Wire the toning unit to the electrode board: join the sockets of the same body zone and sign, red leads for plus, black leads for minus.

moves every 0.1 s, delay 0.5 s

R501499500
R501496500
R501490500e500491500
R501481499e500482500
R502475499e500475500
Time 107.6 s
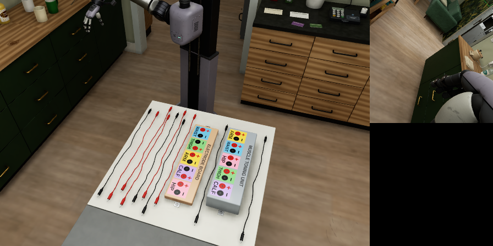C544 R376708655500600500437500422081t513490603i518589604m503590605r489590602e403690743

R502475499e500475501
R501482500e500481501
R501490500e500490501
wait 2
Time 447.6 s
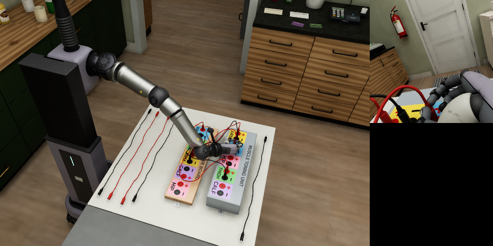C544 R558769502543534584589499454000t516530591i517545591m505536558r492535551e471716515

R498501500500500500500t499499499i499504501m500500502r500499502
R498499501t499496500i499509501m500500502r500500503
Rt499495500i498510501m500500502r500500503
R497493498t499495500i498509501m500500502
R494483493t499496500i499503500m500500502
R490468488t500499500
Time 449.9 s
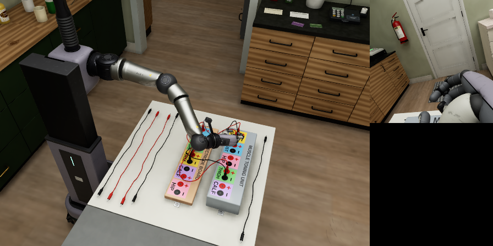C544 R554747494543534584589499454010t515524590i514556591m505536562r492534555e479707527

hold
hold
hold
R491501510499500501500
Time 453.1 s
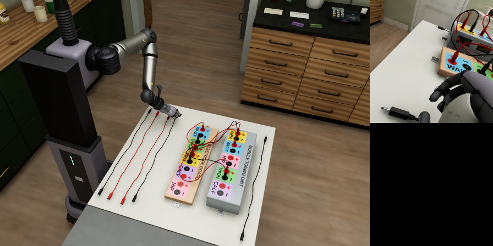C544 R486785562525588540585500447010t515524590i514556591m505536562r492534555e452699611

hold
R500500499
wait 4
R501505508e494501504
R504511515e490503506
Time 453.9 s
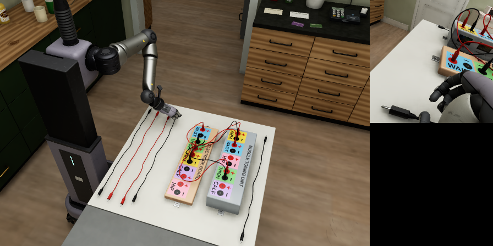C544 R486786562525588540585500447010t515524590i514556591m505536562r492534555e452700611

R505516519e490504506
R505517518e492506504
R503516513e496506502
R501514508
R500511504
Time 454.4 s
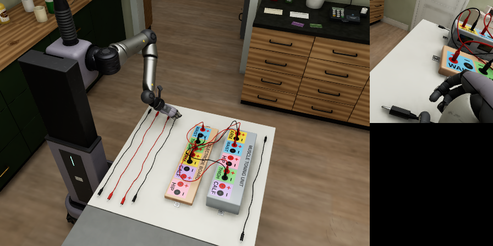C544 R487787563525588540585500447010t515524590i514556591m505536562r492534555e452700611

R499508501
hold
R499502500
hold
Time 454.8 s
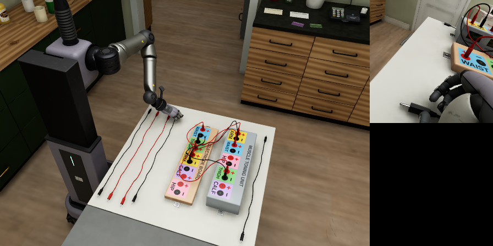C544 R488792569525588540585500447010t515524590i514556591m505536562r492534555e449702612

hold
Rt500504500i500496500
Rt500505500i501495500
hold
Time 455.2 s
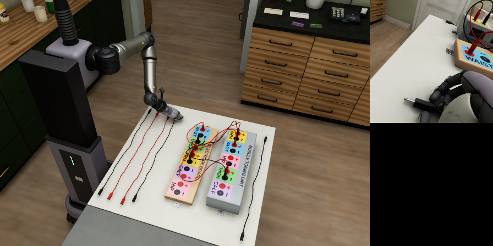C544 R488795569525588540585500447010t515524590i514556591m505536562r492534555e449704612

Ri501495500
Ri500495500
Rt500502498i500495498
Rt502513492i503486491m500500498r500500498
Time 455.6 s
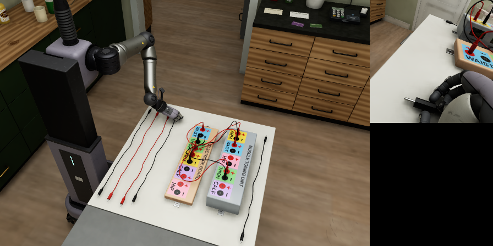C544 R488795569525588540585500447007t515525590i515554591m505536562r492534555e449704612

Rt503523485i505479483m500500497
Rt503524484i505478483r500500497
Rt503522486i505480486m500500497
Rt503518489i504484490r500500498
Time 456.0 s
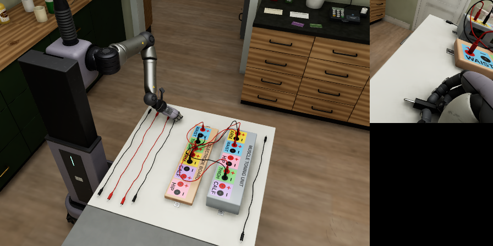C544 R488795569525588540585500447002t514528591i515549592m505536562r492534555e449704612

Rt502514492i502487492m500500497r500500498
Rt502511494i502490494r500500498
Rm500500497r500500498
Rr500500498
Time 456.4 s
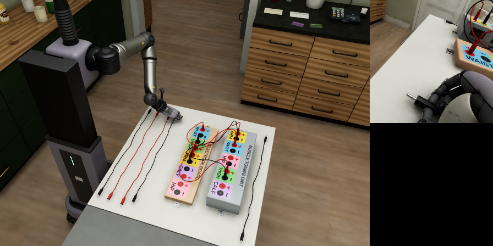C544 R488795569525588540585500447000t514529590i516547590m505536559r492534553e449704612

hold
R499495500m500501498r500501498
R499487500
R498476498499500500500
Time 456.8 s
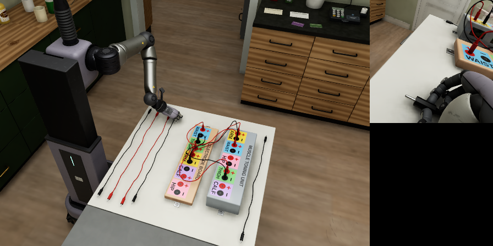C544 R488795569525588540585500447000t514529590i517547591m505536556r492534550e449704612

R497466494497499501500
R495461486493499503500m500501500r500501499
R493462477487498506500e494470502
R494466471483498508500e492471504
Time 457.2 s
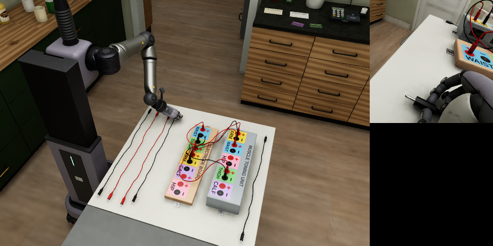C544 R488795569525588540585500447001t515529590i517547591m506537554r492534548e449704612

R496470468480497510500
R500472469478497510500
R503474470477497510500
R506475473477497510500t502514492i502487492
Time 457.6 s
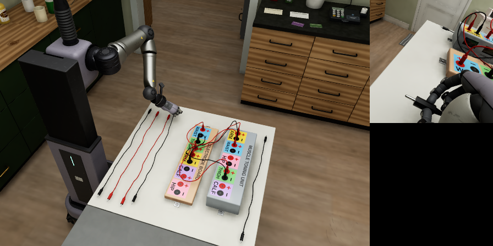C544 R488784567523590536585499448001t515529590i517547591m505538553r492535547e449696613

R507476475477497510500
R509477476477497510500t503517490i503485490
R511479477477497510500
R513481478478497510500t503518489
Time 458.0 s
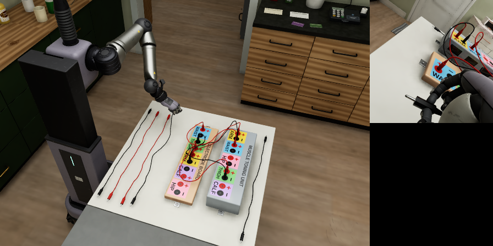C544 R487775556512598515587497451001t515529590i517547591m505538553r492536547e447687613

R516482479478496510500t503519488i504484488
R519484479477497511500t502520487i504483487
R521487480477497511500t502518489i504484489m500500499r500501500
R524490481477497510500
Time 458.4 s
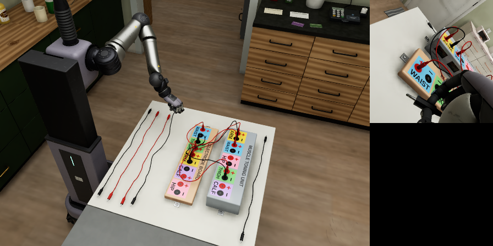C544 R489768547500600490589495455001t515529590i516547591m505538553r492536547e444680613

R527493483477496510500t502515492i503487492
R530496484477496510500t501511494i502490494
R533499486478497510500
R534505486478497510500t501513493i502488493
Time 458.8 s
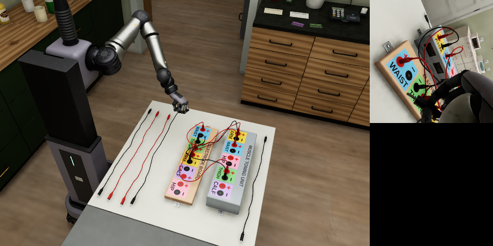C544 R494762539489593466591496459001t515529590i516547591m505538553r492536547e445676612

R534511486478497510500e528525485
R531519487480497509500e526531485
R525525490483497507500
R517527493487498505500
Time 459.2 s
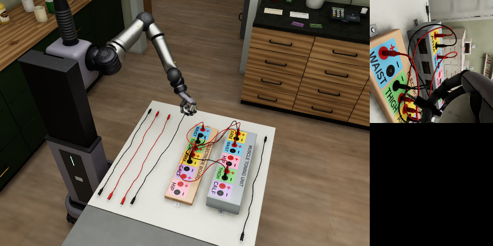C544 R503760533481580443593497464001t515529590i516547591m506538552r492537547e450677609

R511527496
R506521497496499502500
R502513498
hold
